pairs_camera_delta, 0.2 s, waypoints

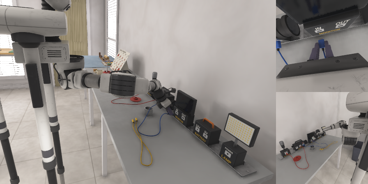R 201 128 1066, 48 73 49, 36 35 -86, 19. Base. Camera 540, 7 -93 -35

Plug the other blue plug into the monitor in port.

position x=+10 y=-2 z=+2 rotation rx=+0.5 ry=+1.7 rz=-1.3 grip=-19
